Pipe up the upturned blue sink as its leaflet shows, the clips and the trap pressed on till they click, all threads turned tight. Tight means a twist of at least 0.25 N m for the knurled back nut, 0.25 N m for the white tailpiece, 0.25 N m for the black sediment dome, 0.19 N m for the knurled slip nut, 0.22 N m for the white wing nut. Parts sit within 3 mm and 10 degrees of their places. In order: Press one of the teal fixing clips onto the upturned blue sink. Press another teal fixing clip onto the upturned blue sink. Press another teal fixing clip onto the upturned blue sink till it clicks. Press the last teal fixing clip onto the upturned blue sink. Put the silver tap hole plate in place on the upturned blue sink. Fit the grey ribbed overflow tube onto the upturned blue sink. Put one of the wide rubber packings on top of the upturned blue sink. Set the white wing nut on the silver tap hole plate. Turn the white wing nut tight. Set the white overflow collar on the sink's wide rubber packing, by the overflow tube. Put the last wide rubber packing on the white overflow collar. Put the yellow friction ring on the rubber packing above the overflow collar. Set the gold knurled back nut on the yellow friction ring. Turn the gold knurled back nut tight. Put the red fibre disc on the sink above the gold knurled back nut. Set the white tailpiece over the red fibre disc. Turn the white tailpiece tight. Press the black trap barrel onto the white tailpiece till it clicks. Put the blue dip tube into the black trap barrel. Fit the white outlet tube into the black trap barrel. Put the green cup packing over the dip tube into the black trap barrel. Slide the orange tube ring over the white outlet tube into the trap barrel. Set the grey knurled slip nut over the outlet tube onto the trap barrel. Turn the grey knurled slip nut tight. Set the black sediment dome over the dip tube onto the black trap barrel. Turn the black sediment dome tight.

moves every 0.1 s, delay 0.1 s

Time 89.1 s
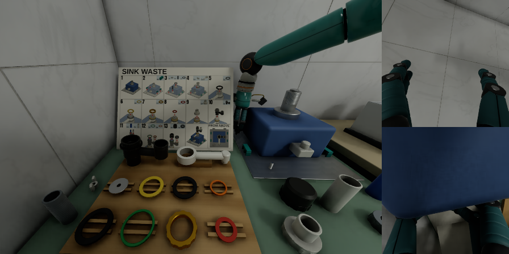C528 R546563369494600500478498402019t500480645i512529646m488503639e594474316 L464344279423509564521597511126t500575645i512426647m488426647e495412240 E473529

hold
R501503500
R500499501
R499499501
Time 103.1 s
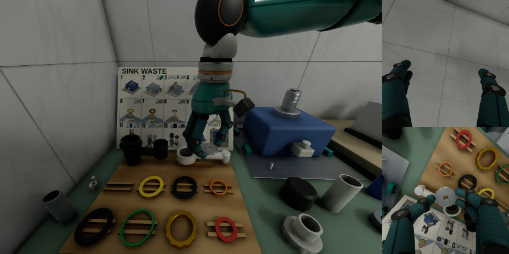C527 R516546314500600500411500454038t500472645i512526646m488527646e592473321 L465344283423509564521597511126t500575645i512426647m488426647e496412244 E473529

R550516508501533500500
R549515507501533500500
R549515507501533500500
R549515507500533500500
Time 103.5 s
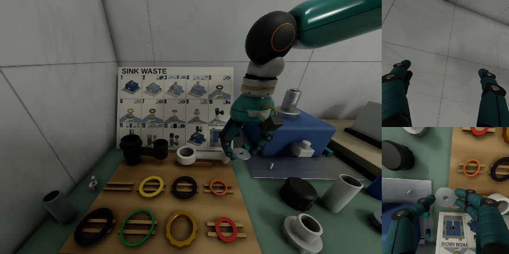C527 R538553318500600501400500504038t500472645i512526646m488527646e610468311 L465344283423509564521597511126t500575645i512426647m488426647e496412245 E473529

R545513507500530500500
R539511506500526500500
R529509504501519500500
R519506503501513500500
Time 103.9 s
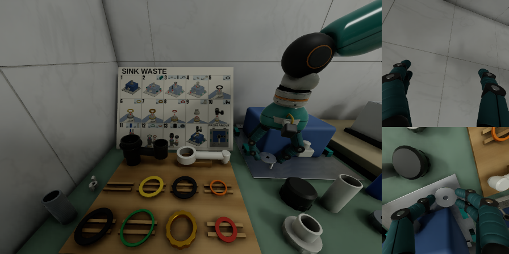C527 R556559321500600501411500545038t500472645i512526646m488527646e619461303 L465344283423509564521597511126t500575645i512426647m488426647e496412245 E473529

R508503502500506500500
hold
hold
hold
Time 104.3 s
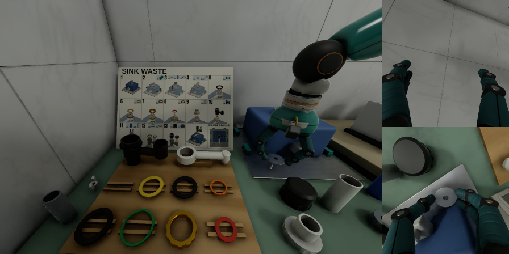C527 R560560322500600501415499552038t500472645i512526646m488527646e620460302 L465344283423509564521597511126t500575645i512426647m488426647e496412245 E473529

hold
R500501500
R500503501
R500504502500500501500
R500505503
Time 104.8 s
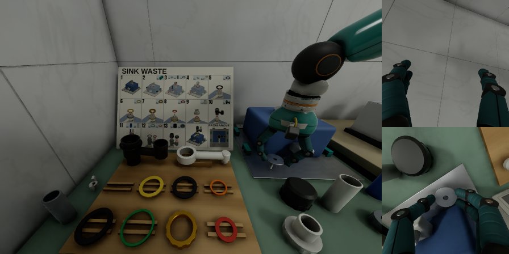C527 R560561322499600501415499552038t500472645i512526646m488527646e620461302 L465344283423509564521597511126t500575645i512426647m488426647e496412245 E473529

R500505502
R500505501
R500505500
R500505500
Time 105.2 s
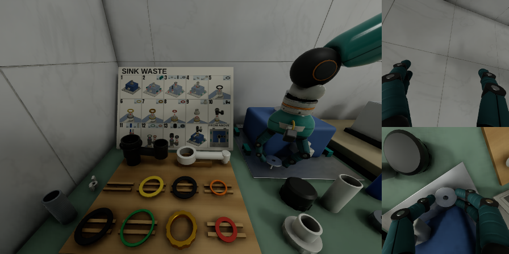C527 R560563323499600501415499552038t500472645i512526646m488527646e619463302 L465344283423509564521597511126t500575645i512426647m488426647e496412245 E473529

R500505500
R500505500e497500503
R500505500
R500505500
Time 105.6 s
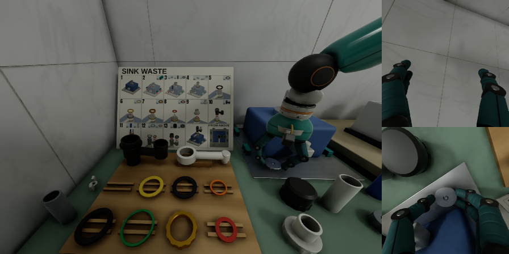C527 R560566323499600501415499552038t500472645i512526646m488527646e618463303 L465344283423509564521597511126t500575645i512426647m488426647e496412244 E473529

R500506499
R500506500
R500506500
R500505500
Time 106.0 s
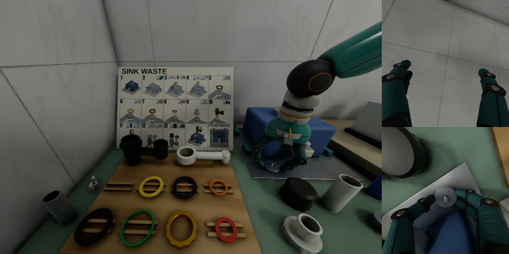C527 R560568323499600501415499552038t500472645i512526646m488527646e618465304 L465344283423509564521597511126t500575645i512426647m488426647e496412245 E473529

R500500500
hold
hold
hold
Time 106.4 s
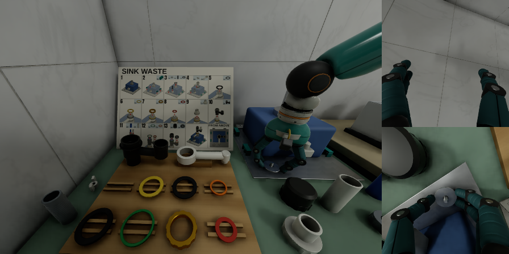C527 R560568322499600501415499552038t500472645i512526646m488527646e618465304 L465344283423509564521597511126t500575645i512426647m488426647e496412245 E473529

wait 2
Rt500504499i500498500
Rt500501500i500499500m500499500
Rt500499500i500501500m500501500
Rt500498500i500502500m500502500
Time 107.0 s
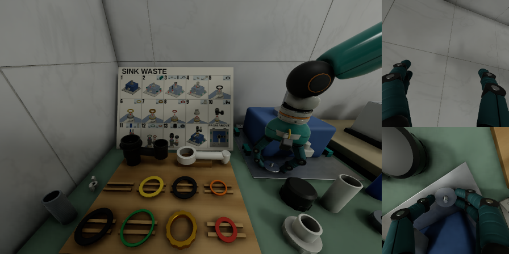C527 R560568323499600501415499552039t500471645i512527646m488527647e618465304 L465344283423509564521597511126t500575645i512426647m488426647e496412245 E473529

Rt500497500i500503500m500504500
Rt500496500i500505500m500505500
Rt500495500i500507500m500505500
Ri500507500
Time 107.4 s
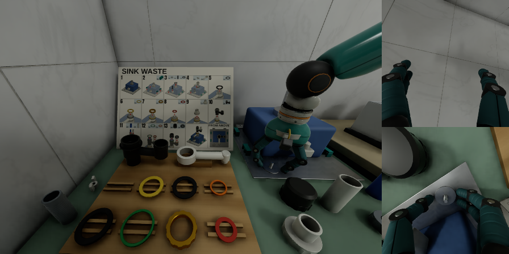C527 R560568323499600501415499552048t500467645i512531646m488532647e618465304 L465344283423509564521597511126t500575645i512426647m488426647e496412245 E473529

Ri500506500
Ri500502500
Ri500499500m500501500
R498496499500499500500
R495492497500498500500t500503500i500497500m500497500
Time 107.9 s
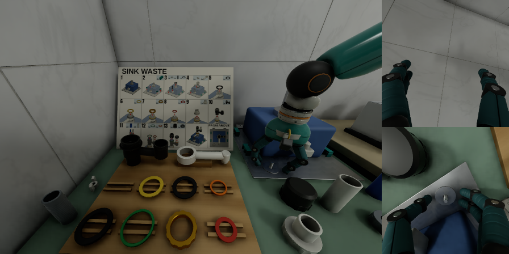C527 R560568322499600501415499552052t500465645i512535646m488534647e618465304 L465344283423509564521597511126t500575645i512426647m488426647e496412245 E473529

R485487493500494500500t500505500i500495500m500495500
R474485488500490500500i500495500
R461487482500485500500t500501500i500499500m500499500
R452490477500482500500t500504499i500497499m500497499
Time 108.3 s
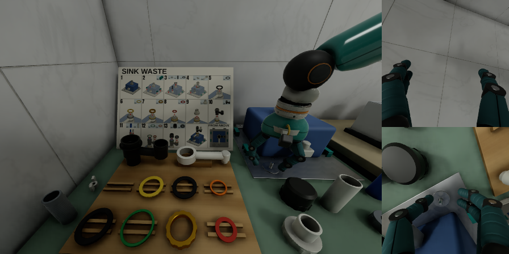C527 R551562319499600501409499542044t500469645i512530646m488530647e615467307 L465344283423509564521597511126t500575645i512426647m488426647e496412245 E473529

R447491474501480500500t500501500i500499500m500499500
R446491474501479501500t500504500i500497500m500497500e460526525
R446492474501478501500t500500501i500499501m500500501e453525525
R445492474501478500500t500499500e447524524
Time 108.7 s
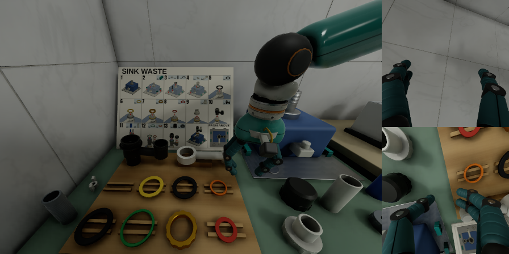C527 R528558307498600502401497512039t500472645i512529646m488528646e598479318 L465344283423509564521597511126t500575645i512426647m488426647e496412244 E473529

R445492475500479500500m500501500
R445491478500479500500t500499500
R444492481501479500500
R442492486501479500500
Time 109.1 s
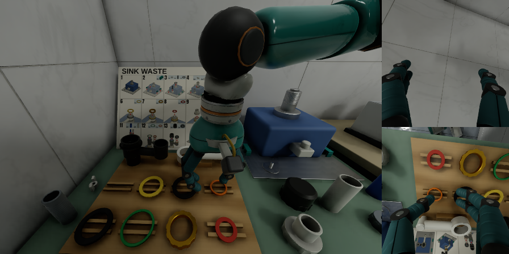C527 R504555296497600502402498479041t500470645i512529647m488528647e571487325 L465344283423509564521597511126t500575645i512426647m488426647e496412244 E473529

R441492491501479501500
R440492494501479501500
R440492496501479500500
R440491496501479500500
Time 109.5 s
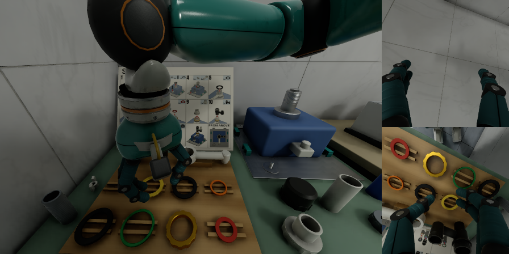C527 R478551293496600503414498449041t500470645i512528647m488528647e544487324 L465344283423509564521597511126t500575645i512426647m488426647e496412244 E473529

R440491496501479501500e446489488
R440492496501479501500e448488484
R445492497501480500500
R452493498502483500500
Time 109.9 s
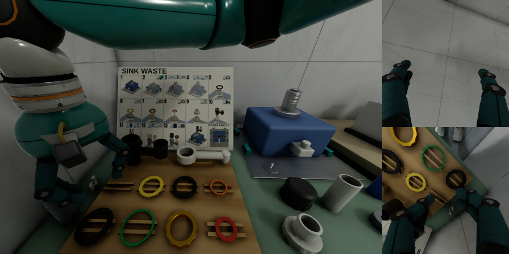C527 R452547291495600503434499425041t500470645i512528647m488528647e521482317 L465344283423509564521597511126t500575645i512426647m488426647e496412244 E473529

R465495498501488501500
R477497499501492501500
R489498500500496501500
hold
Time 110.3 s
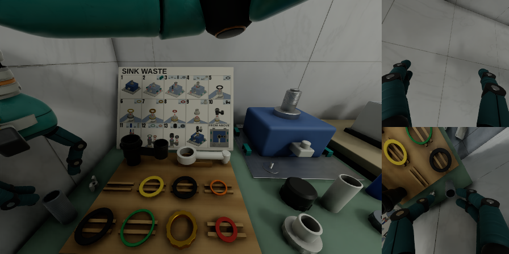C527 R439545290495600504447501415041t500470645i512528647m488528647e513481312 L465344283423509564521597511126t500575645i512426647m488426647e496412245 E473529

hold
hold
hold
R499504499
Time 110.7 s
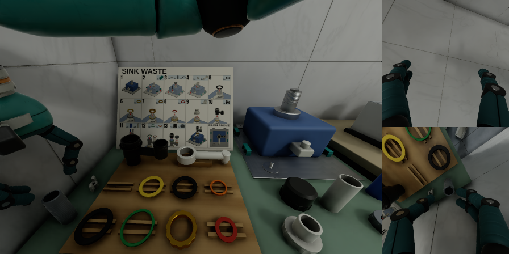C527 R438545290494600503447500415041t500470645i512528647m488528647e513481312 L465344283423509564521597511126t500575645i512426647m488426647e496412245 E473529

R498508498501499500500
R498515497
R498520497
R498522498
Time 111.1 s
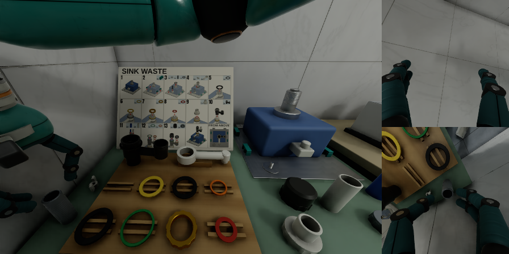C527 R438551289494600504448501415041t500470645i512528647m488528647e512484310 L465344283423509564521597511126t500575645i512426647m488426647e496412245 E473529

R499519499
R500513500
R500506499
R500502500
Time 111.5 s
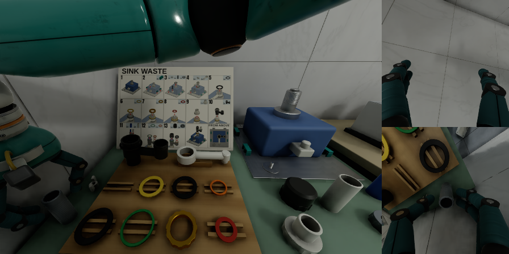C527 R437557288494600504448501414041t500470645i512528647m488528647e511487309 L465344283423509564521597511126t500575645i512426647m488426647e496412245 E473529

hold
Rt500504500i500495500m500496500
Rt500505500i500494500m500495500
Rt500505500i500494500m500495500
Rt500505500i500494500m500495500
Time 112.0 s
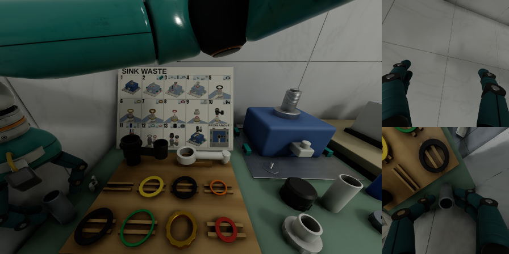C527 R437557289494600504448501414033t500474645i512524647m488525647e511487309 L465344283423509564521597511126t500575645i512426647m488426647e496412245 E473529

Rt500505500i500494500m500495500
Rt500505500i500494500m500495500
Rt500505500i500494500m500495500
Rt500505500i500494500m500495500
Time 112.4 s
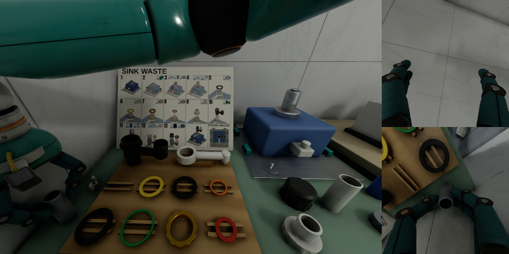C527 R437557289494600504448501414022t500480646i512518647m488519647e511487309 L465344283423509564521597511126t500575645i512426647m488426647e496412245 E473529

Rt500499500i500499499m500495500
Rt500503498i500496498m500498499
Rt500509497i500493497m500496498
Rt500514495i500490497m500493497
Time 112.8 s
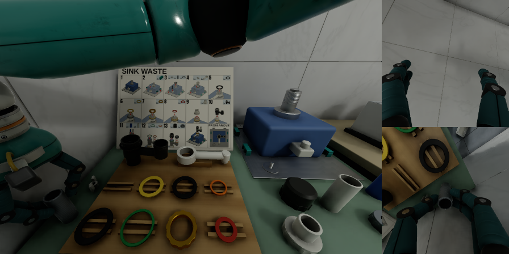C527 R437557289494600504448501414020t500480646i512516647m488517647e511487309 L465344283423509564521597511126t500575645i512426647m488426647e496412245 E473529

hold
hold
R500496500t500511496m500492497
R500491500
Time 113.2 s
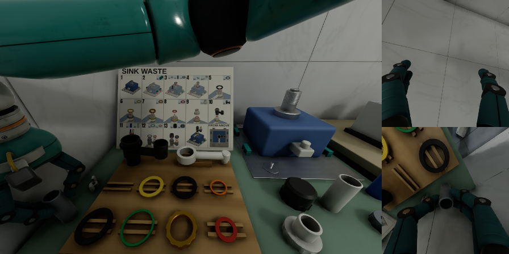C527 R437557289494600504448501414018t500482645i512516647m488517646e511487309 L465344283423509564521597511126t500575645i512426647m488426647e496412245 E473529

R504482501500501500500
R511476502500502500500
R524476506500504500500e520486518
R537481509500506500500e531488522
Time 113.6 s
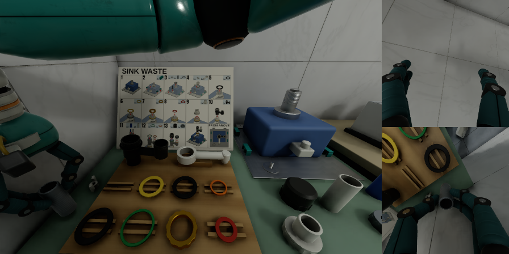C527 R441549289494600504446501416018t500482645i512516647m488517646e516482314 L465344283423509564521597511126t500575645i512426647m488426647e496412245 E473529

R549486513500508500500e542492525
R556492514499509500500t500513495i500488496m500491497e550496523
R560495514499509499500
R559494515500509499500
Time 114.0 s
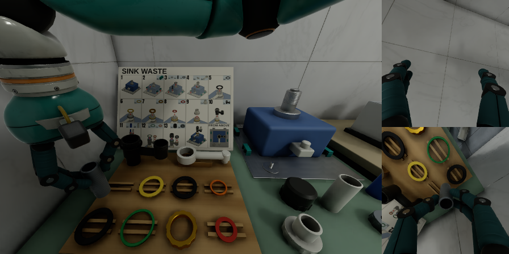C527 R463543295494600505436500423017t500482645i512516647m488517646e538480324 L465344283423509564521597511126t500575645i512426647m488426647e496412245 E473529

R560495515500509499500
R560494515500510499500
R560494514500510499500
R560494514500509499500
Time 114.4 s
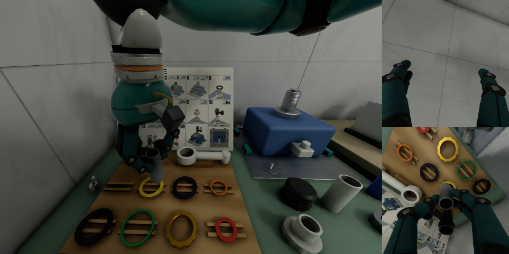C529 R488541297495600506426501433017t500482645i512516647m488517646e563477323 L464344279423509564521597511126t500575645i512426647m488426647e495412240 E473529

R560494515500509499500
R560495515500509500500
R559495515500509500500e563474479
R560494515500510499500e561469472
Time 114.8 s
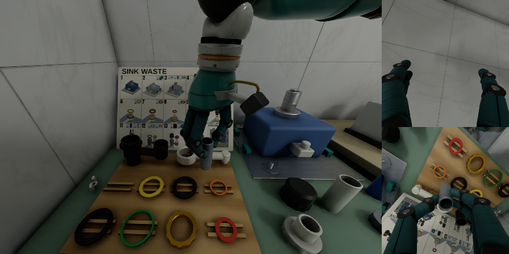C529 R514539304496600507417501444017t500482645i512516647m488517646e592468317 L464344279423509564521597511126t500575645i512426647m488426647e495412240 E473529

R560494515500510499500e558467465
R560493515501510500500
R561495514500510499500
R559493515500509499500
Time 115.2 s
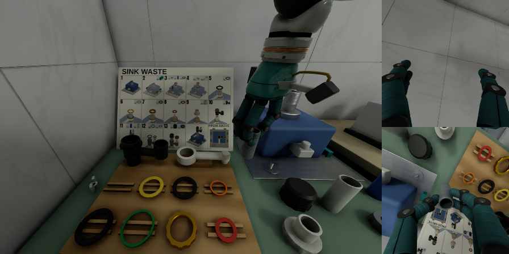C529 R541536310497600508410501457017t500482645i512516647m488516646e615453299 L464344279423509564521597511126t500575645i512426647m488426647e495412240 E473529

R560494515500509500500
R559494515501509500500
R555494514501509500500
R548495512500508500500
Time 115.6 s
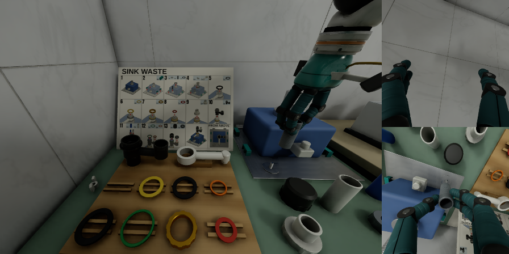C529 R566534317499600509405501469017t500482645i512516647m488516646e625437279 L464344279423509564521597511126t500575645i512426647m488426647e495412240 E473529

R535496509500506500500
R522498505
R510499502500501499500
hold
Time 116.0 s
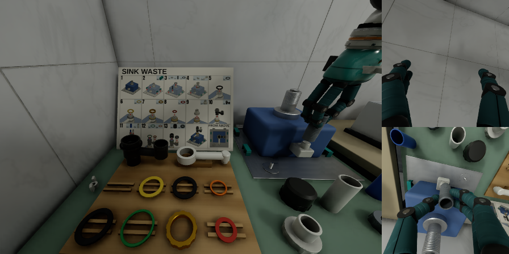C528 R580532321499600509403501476017t500482645i512516647m488516646e626432273 L464344279423509564521597511126t500575645i512426647m488426647e495412240 E473529

hold
hold
hold
R500501501
R501503503498500501500
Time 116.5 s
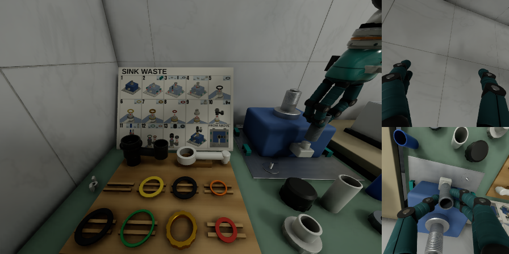C529 R580532321500600509403502476017t500482645i512516647m488516646e626432273 L464344279423509564521597511126t500575645i512426647m488426647e495412240 E473529

R502504504497500501500
R501504504497500501500
R500504504497500501500
R500504503
